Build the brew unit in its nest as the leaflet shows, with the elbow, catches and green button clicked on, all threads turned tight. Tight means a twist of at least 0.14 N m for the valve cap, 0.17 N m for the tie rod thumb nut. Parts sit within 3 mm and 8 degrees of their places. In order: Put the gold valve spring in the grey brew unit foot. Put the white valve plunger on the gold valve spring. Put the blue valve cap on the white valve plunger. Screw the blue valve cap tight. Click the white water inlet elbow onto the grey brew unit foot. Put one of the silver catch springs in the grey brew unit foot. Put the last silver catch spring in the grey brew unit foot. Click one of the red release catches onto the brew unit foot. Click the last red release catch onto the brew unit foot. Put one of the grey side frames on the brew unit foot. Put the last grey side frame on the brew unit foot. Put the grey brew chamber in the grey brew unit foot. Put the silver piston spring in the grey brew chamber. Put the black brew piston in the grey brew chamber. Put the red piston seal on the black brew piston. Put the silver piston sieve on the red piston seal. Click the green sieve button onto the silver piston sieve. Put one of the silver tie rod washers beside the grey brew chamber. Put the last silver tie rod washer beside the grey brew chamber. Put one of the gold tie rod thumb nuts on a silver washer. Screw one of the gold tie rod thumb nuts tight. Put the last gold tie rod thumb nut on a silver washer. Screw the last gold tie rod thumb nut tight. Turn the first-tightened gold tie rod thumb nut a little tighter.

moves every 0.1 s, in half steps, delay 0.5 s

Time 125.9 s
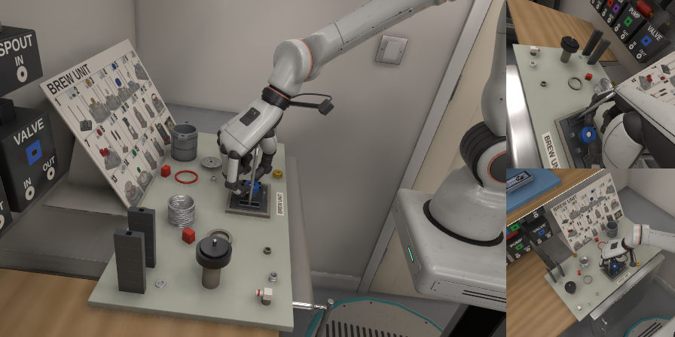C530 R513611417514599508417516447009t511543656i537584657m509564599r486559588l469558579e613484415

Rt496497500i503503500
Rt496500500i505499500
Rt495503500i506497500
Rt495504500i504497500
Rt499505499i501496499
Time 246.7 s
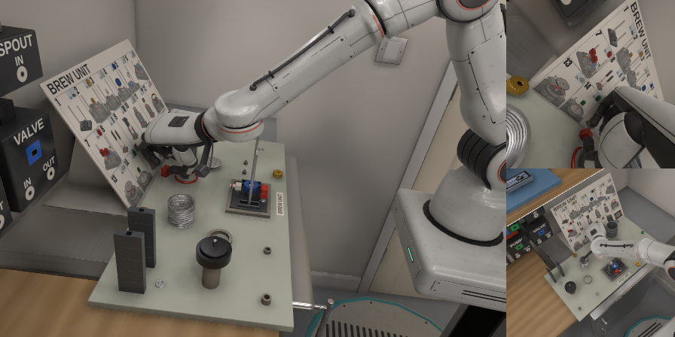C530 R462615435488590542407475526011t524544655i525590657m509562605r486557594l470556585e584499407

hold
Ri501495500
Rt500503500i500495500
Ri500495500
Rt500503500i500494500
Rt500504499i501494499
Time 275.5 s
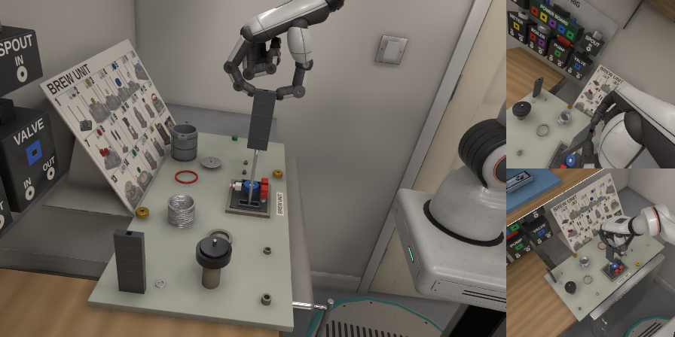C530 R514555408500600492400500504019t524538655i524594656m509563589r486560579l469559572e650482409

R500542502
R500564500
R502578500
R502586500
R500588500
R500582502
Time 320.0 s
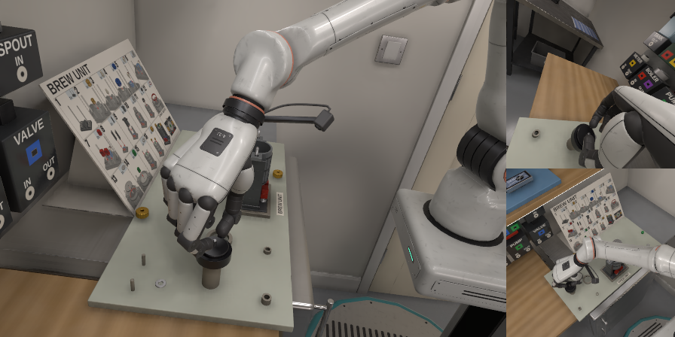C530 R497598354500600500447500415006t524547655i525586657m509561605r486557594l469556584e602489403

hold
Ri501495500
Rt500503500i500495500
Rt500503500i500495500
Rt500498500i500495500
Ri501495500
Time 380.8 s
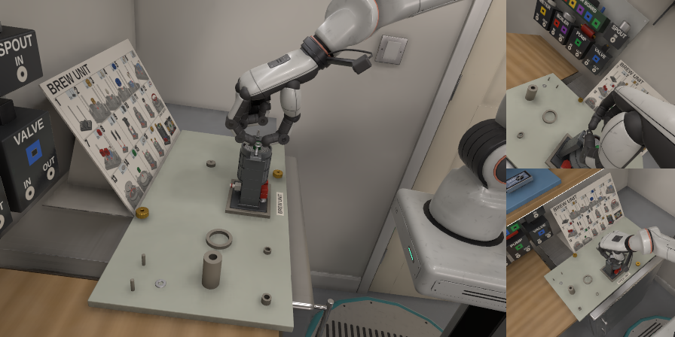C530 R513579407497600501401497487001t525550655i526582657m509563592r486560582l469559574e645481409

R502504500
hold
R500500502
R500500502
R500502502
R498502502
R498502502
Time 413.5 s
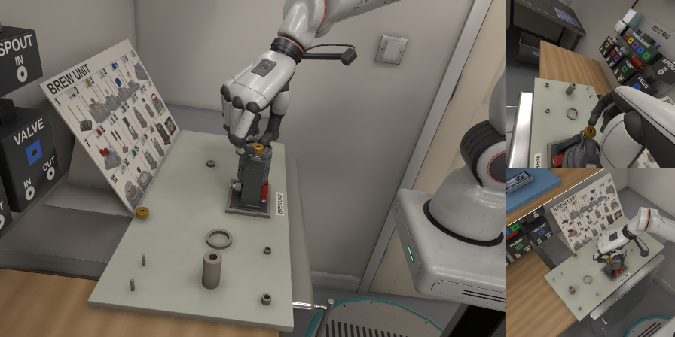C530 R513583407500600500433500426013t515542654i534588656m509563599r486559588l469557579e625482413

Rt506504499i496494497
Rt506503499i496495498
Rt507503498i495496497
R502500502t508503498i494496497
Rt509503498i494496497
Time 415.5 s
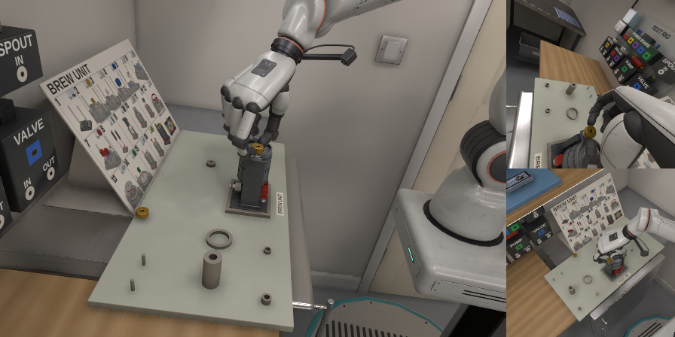C530 R513584407500600500433500426011t513543654i537587656m509563599r486559588l469557579e625482413

Rt506504499
Rt507503499i495495497
Rt508503498i495496497
Rt509503498i494496497
Rt510504497i494495496
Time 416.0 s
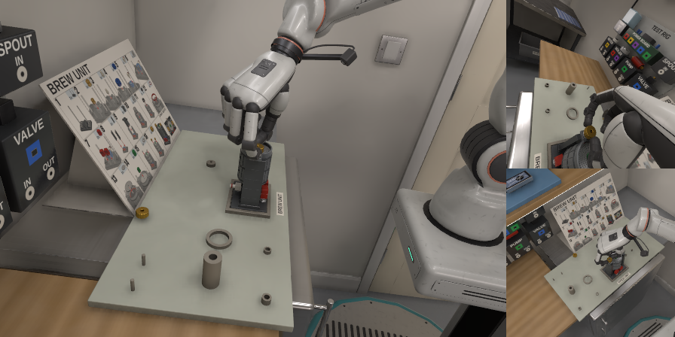C530 R513583407500600500433500426000t511551654i538581656m509563599r486559588l469557579e625482412

Rt509505497i494495496
Rt508506497i495494496
Rt507506497i497494497
Rt503498500i498502500
Rt501495500i499505500
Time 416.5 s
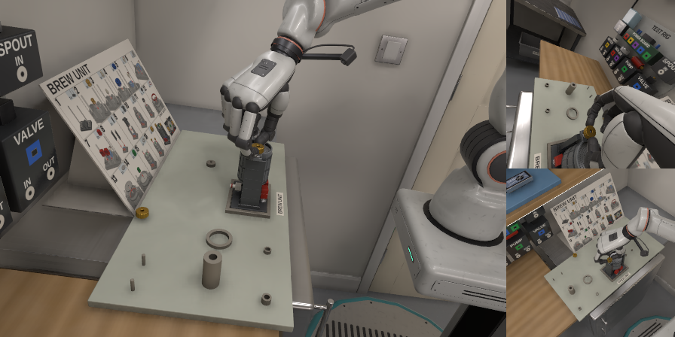C530 R512583407500600500433501426006t517547654i532584657m509563599r486559588l469557579e625482413

Rt500495500i500505500
Rt496497500i504503500
Rt490500500i509499500
Rt486504500i513496500
Rt488506500i512494500
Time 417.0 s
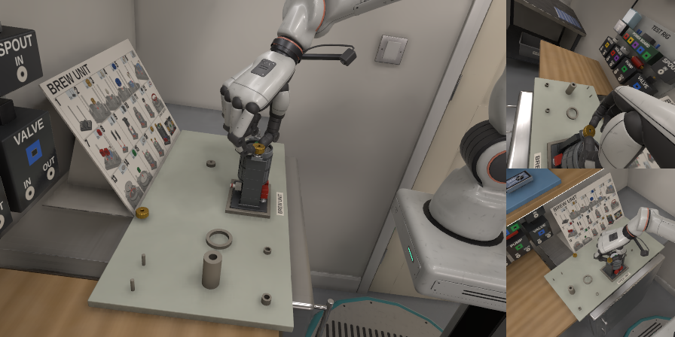C530 R512584407500600500433500426011t524543654i525587656m509563599r486559588l469557579e625482413

Rt495507500i506494500
Rt502508499i499492499
Rt506509498i495491497
Rt507507499i495493497
Rt506505499i495494497
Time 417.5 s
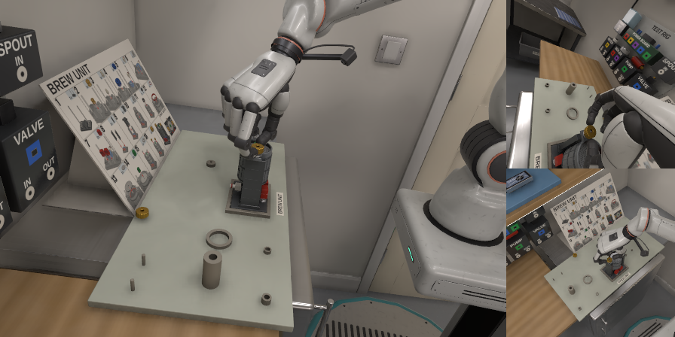C530 R513583407500600500433500426010t510544654i539586656m509563599r486559588l469557579e625482413

Rt506504498i495495497
Rt507503498i494495497
Rt508503498i494495497
Rt510503498i494495497
Rt509504497i494495496
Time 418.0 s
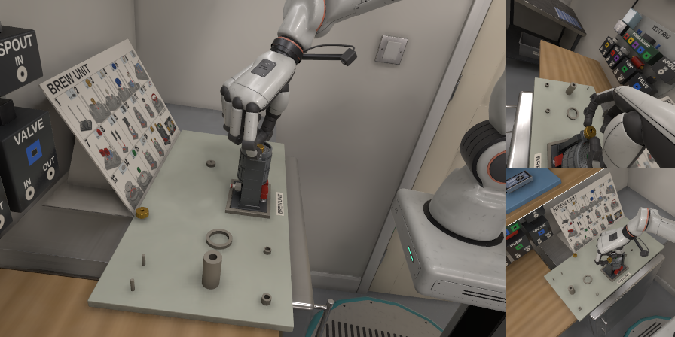C530 R513583407500600500433500426001t512550654i538581656m509563599r486559588l469557579e625482412

Rt509505497i495494496
Rt507506497i496494497
Rt503499500i497501500
Rt501497500i499503500
Rt500495500i500505500
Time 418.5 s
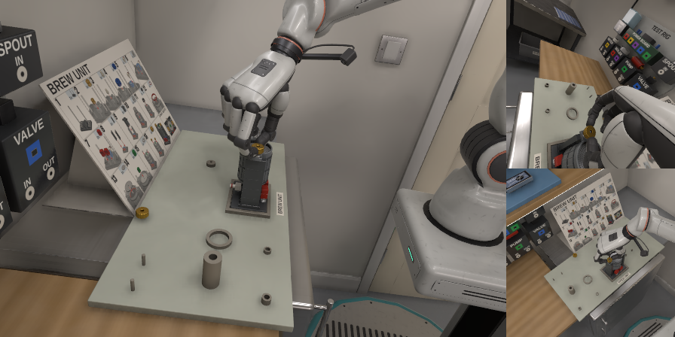C530 R512583407500600500433501426007t519546654i530584657m509563599r486559588l469557579e625482413

Rt498496500i503503500
Rt492498500i507501500
Rt488503500i512497500
Rt486506500i512494500
Rt492507499i508494499
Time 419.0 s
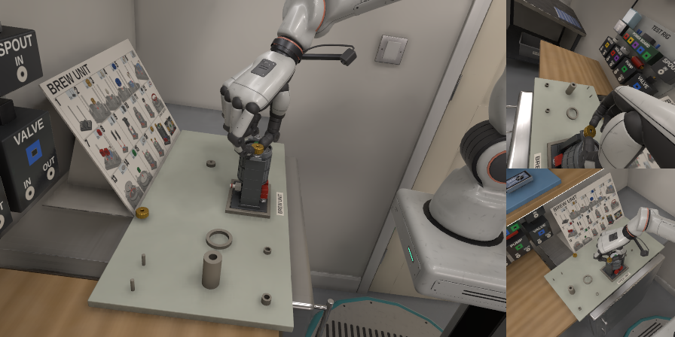C530 R513584407500600500433500426012t524542654i525588656m509563599r486559588l469557579e625482413

Rt498507499i501493498
Rt504508499i496492498
Rt506509499i494491498
Rt506505499i495494498
R502500502t507504499
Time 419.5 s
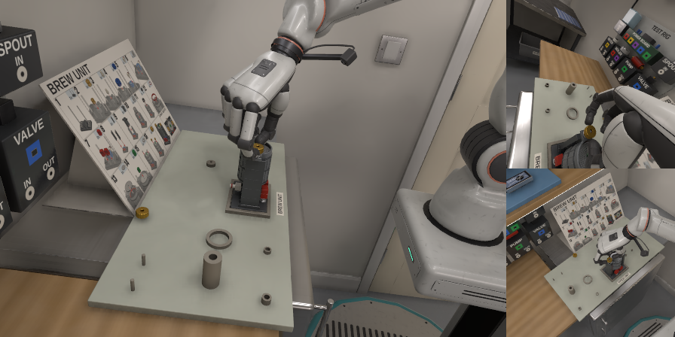C530 R513583407500600500433500426007t509546654i540584656m509563599r486559588l469557579e625482413

Rt507503498i495495497
Rt508503498i495495497
Rt508503497i494496496
Rt509504497i494495496
Rt508505498i494495497
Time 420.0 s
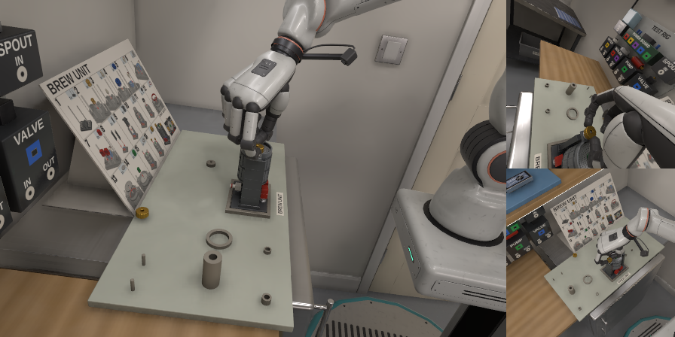C530 R513583407500600500433500426001t512550654i537581657m509563599r486559588l469557579e625482412

Rt508506498
Ri498494498
Rt502498500i498502500
Rt500495500i499505500
Ri501505500
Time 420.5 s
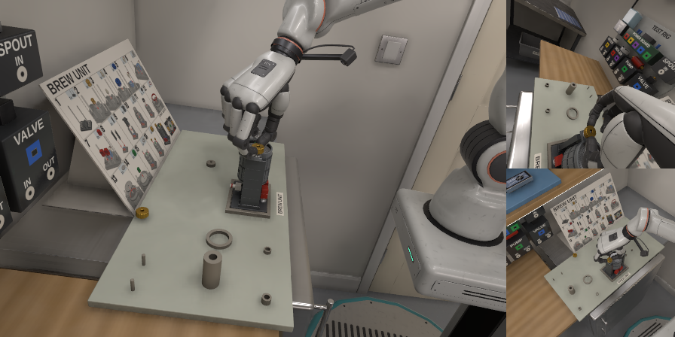C530 R513584407500600500433501426007t521546654i528584656m509563599r486559588l469557579e625482413

Rt495497500i505503500
Rt489501500i510499500
Rt486504500i513495500
Rt489506500i510494500
Rt496507499i504493499
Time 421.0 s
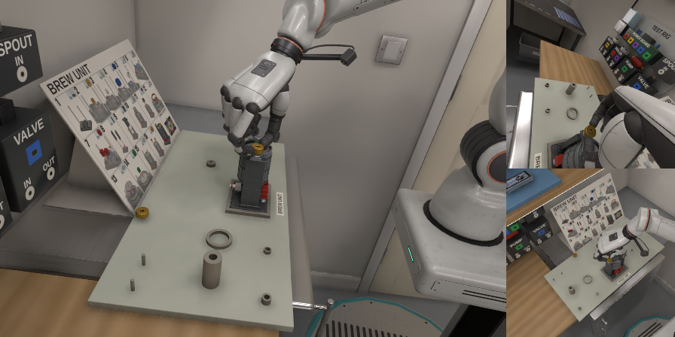C530 R513584407501600500433501426013t524542654i525589656m509563599r486559588l469557579e625482413

Rt503508499i498492498
Rt506509498i495491497
Rt506506499
Rt506504499i496495498
Ri495496497
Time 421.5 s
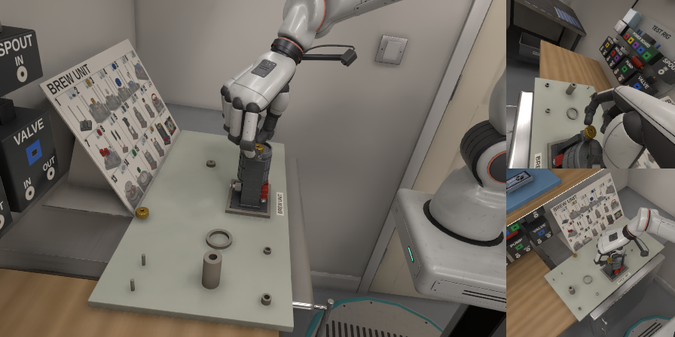C530 R513584407500600500433500426006t508546654i540583656m509563599r486559588l469557579e625482413

Rt507503498i494496497
Rt508503498i494496497
Rt509503498i494496497
Rt509504498i495495497
Rt508505497i495495497
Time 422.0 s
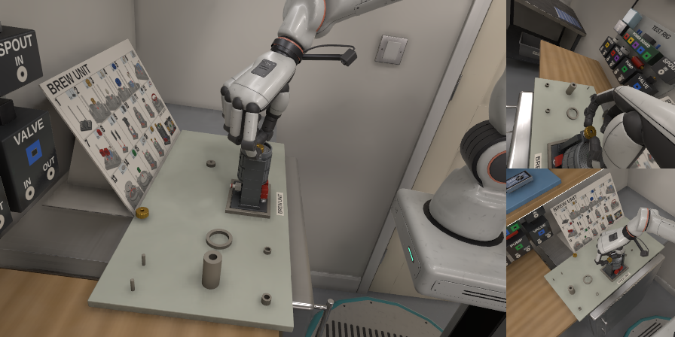C530 R513584407500600500433500426001t513550654i537581656m509563599r486559588l469557579e625482412

Rt507506497
Rt503498500i497501500
Rt501496500i499504500
Rt501495500i500505500
Rt497496500i503503500
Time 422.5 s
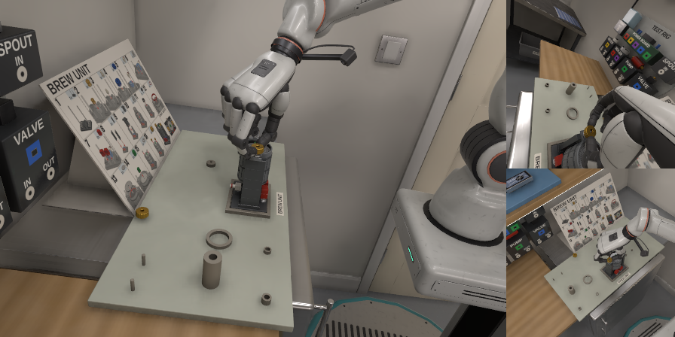C530 R513584407500600500433501426007t521546654i528584656m509563599r486559588l469557579e625482413

Rt492499500i509500500
Rt487503500i513496500
Rt487506500i512494500
Rt493507500i506494499
Rt500508499i500493498
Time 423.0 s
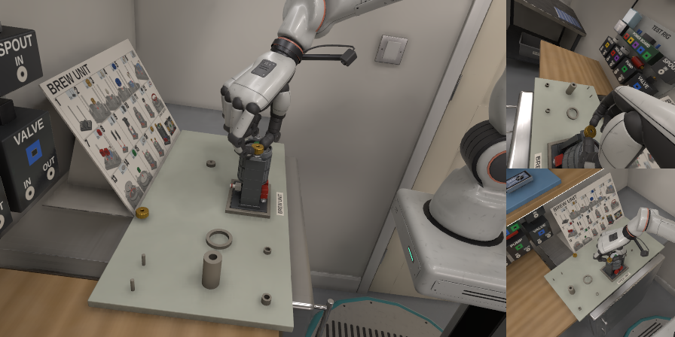C530 R513584407500600500433500426015t523541654i526589656m509563599r486559588l469557579e625482413

Rt505509498i495492497
Rt506509498i495492497
Rt506504499i496495498
Rt506503499i496495498
Rt507503498i495496497
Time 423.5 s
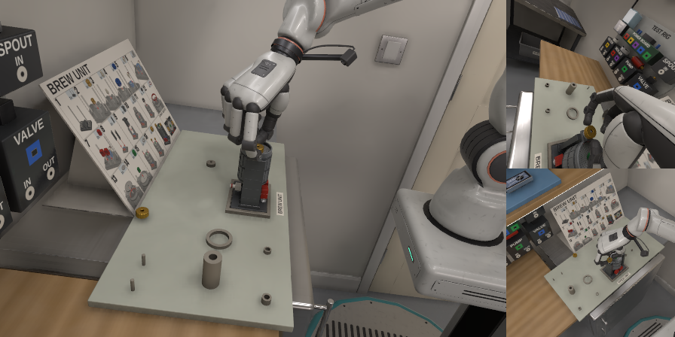C530 R513584407500600500433500426004t509548654i540582656m509563599r486559588l469557579e625482413

Rt507503498i494496497
Rt509503498i494496497
Rt509504498i494496497
Rt509505497i495495497
Rt508506497i496494497
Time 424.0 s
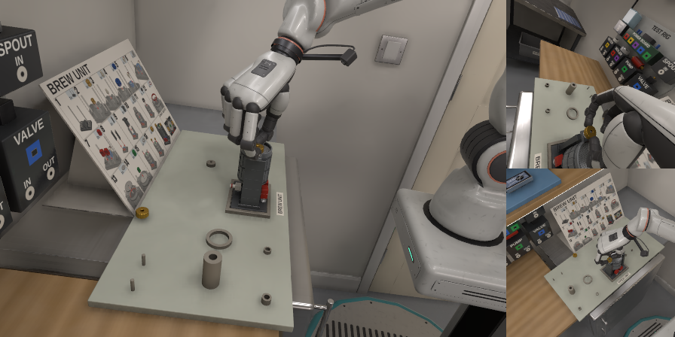C530 R513584407500600500433500426002t513549654i536581656m509563599r486559588l469557579e625482412

Ri498494497
Rt502497500i498503500
Rt501495500i500505500
Rt499495500i501505500
Rt494498500i506502500
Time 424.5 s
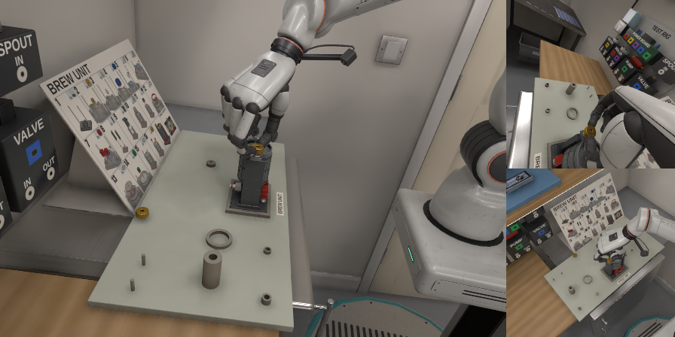C530 R513584407500600500433500426007t522545654i527585656m509563599r486559588l469557579e625482413

Rt488502500i511498500
Rt486505500i513495500
Rt490506500i509494500
Rt497507499i502493499
Rt504509499i497492498
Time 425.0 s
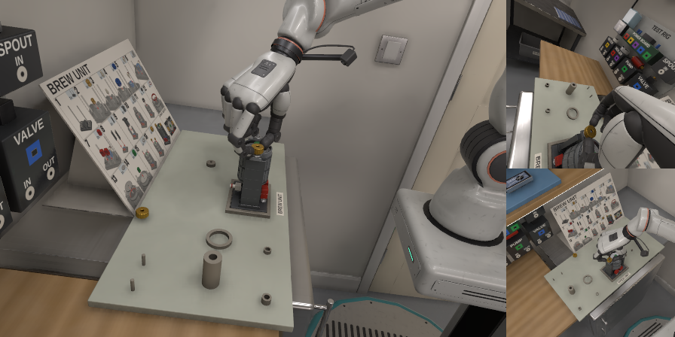C530 R513584407500600500433500426015t522540654i527590656m509563599r486559588l469557579e625482413

Rt507509498i495491497
Rt507505499i496494498
Ri496495498
Rt506503498i495496497
Rt507503498i494496497
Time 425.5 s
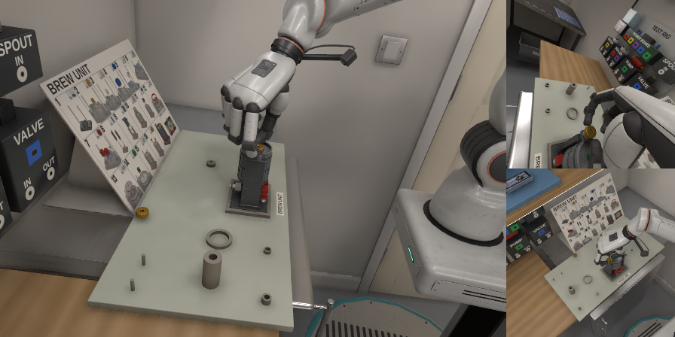C530 R513584407500600500433500426002t510549654i539581656m509563599r486559588l469557579e625482413

Rt508503498i494496497
Rt509504498i494496497
Rt509505498i495495497
Rt509505497i496494497
Rt508506497i498494497
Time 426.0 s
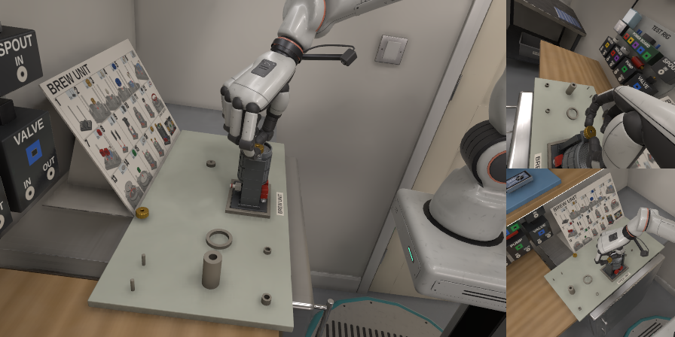C530 R513584407500600500433500426003t514549654i535582656m509563599r486559588l469557579e625482412

R502500500t503498500i498501500
Rt501496500i499505500
Rt500495500i500505500
Rt496497500i504503500
Rt491500500i510499500
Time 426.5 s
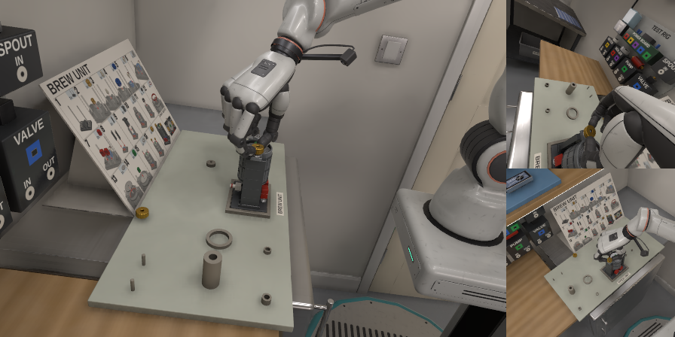C530 R512584407500600500433500426008t523545654i526585656m509563599r486559588l469557579e625482413

Rt486504500i513496500
Rt488506500i512494500
Rt494507499i505494499
Rt501508499i498492498
Rt506509498i495491497
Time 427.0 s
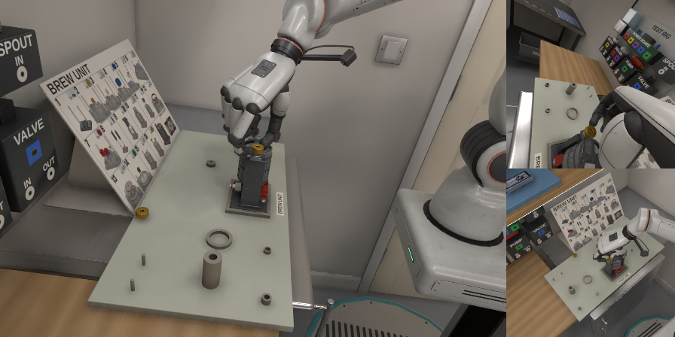C530 R513584407500600500433500426015t520540654i530589657m509563599r486559588l469557579e625482413

Rt507507499i495493498
Rt506504499
Rt506504499i495495497
Rt507503498i495495497
Rt509503498i494496497
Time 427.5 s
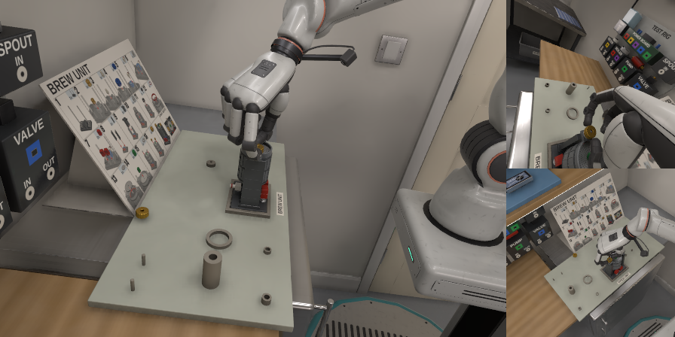C530 R513584407500600500433500426001t510550654i539580656m509563599r486559588l469557579e625482413

Rt510503497i494496496
Rt510504497i494495496
Rt509505498i495495497
Rt507506497i496494497
Rt503499500i497501500
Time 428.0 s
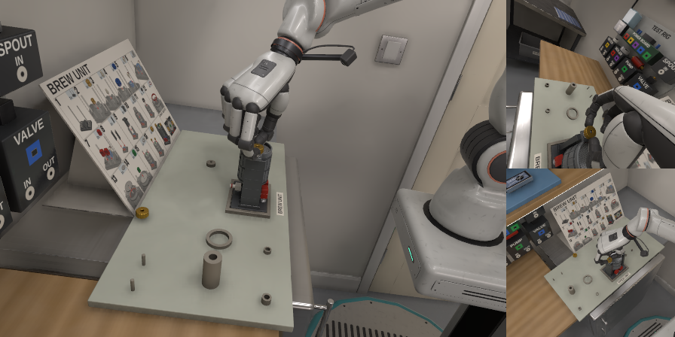C530 R512584407500600500433500426004t514548654i534582657m509563599r486559588l469557579e625482413

Rt502497500i499504500
Rt501495500i500506500
Rt498496500i502504500
Rt492499500i507501500
Rt488503500i512497500
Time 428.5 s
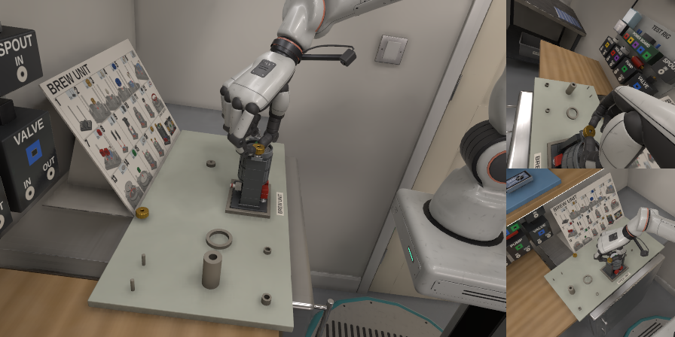C530 R512584407500600500433500426008t523545654i525584656m509563599r486559588l469557579e624482413

Rt487506500i513494500
Rt492506500i508494500
Rt498507499i501493499
Rt504509499i496492498
Rt506509498i494491497
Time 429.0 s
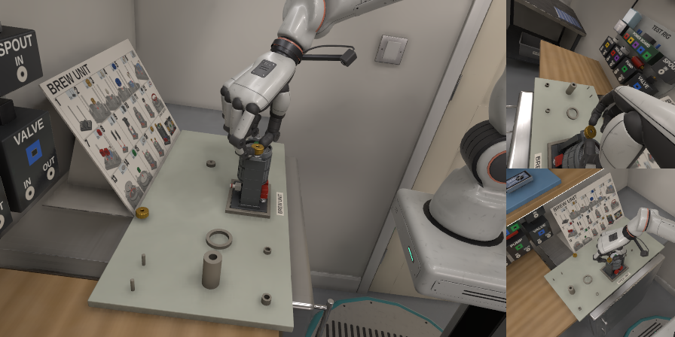C530 R513584407500600500433500426014t516541654i533589656m509563599r486559588l469557579e625482413

Rt506505499i495494498
Rt507504498
Rt507503498i495495497
Rt508503498i495495497
Rt509504498i494496497
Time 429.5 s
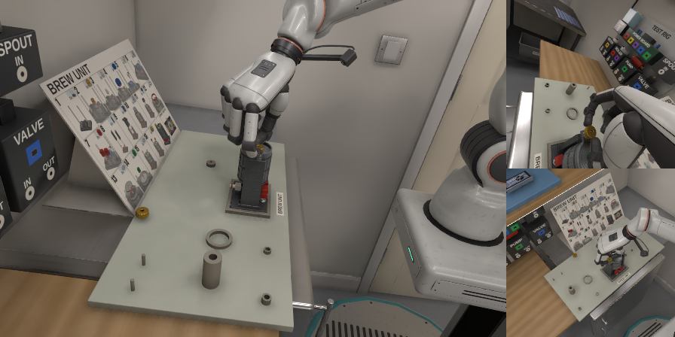C530 R513584407500600500433500426000t511550654i538581656m509563599r486559588l469557579e625482413

Rt510504498i495495497
Rt510505497i495495496
Rt508506497i495494497
Rt506507497i497494497
Rt502498500i498502500
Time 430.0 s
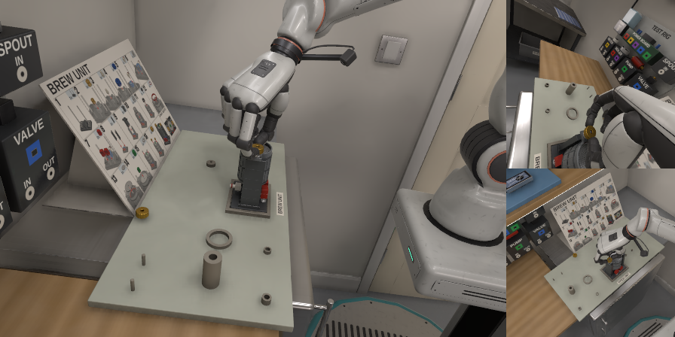C530 R512584407500600500433500426005t515547654i533583657m509563599r486559588l469557579e625482413

Rt501495500i500505500
Rt499495500i501505500
Rt495497500i505502500
Rt489501500i510499500
Rt486505500i513495500
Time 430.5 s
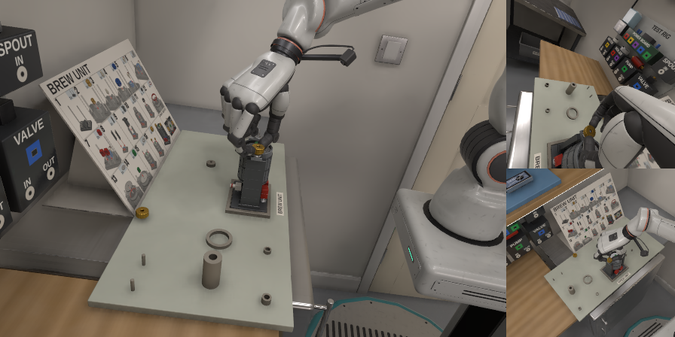C530 R512584407500600500433500426008t524545654i525585656m509563599r486559588l469557579e624482413

Rt489507500i510494500
Rt496507499i504493499
Rt503508499i498492498
Rt506509498i495491497
Rt506506499
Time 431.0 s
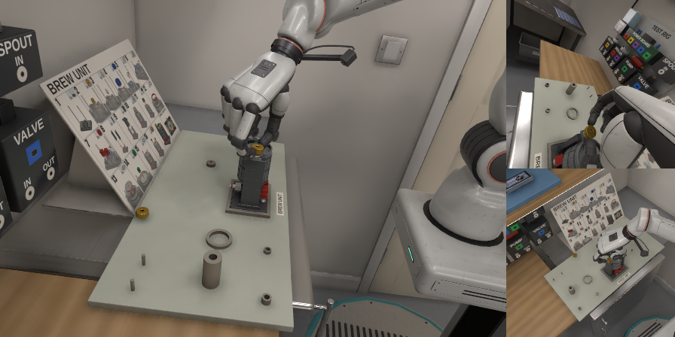C530 R513584407500600500433500426012t514542654i536588656m509563599r486559588l469557579e625482413

Rt506504499i495495498
Rt507503498i495495497
R502500502t507503498i494495497
Rt508504498i494495497
Rt508504498i494496497
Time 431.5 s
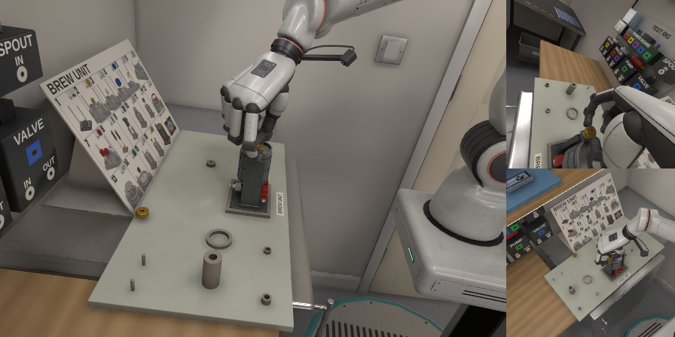C530 R513584407500600500433501426000t511551654i539580656m509563599r486559588l469557579e625482413

Rt508505497i494495496
Rt508505497i495494496
Rt507506497i497494497
Rt503498500i498501500
Rt501496500i500504500
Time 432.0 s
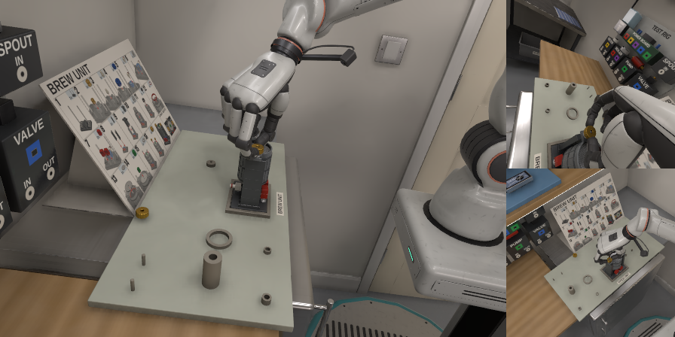C530 R512584407500600500433500426005t518547655i532584657m509563599r486559588l469557579e625482413

Rt500495500i500505500
Rt497496500i503503500
Rt491499500i508500500
Rt486503500i512496500
Rt487506500i512494500
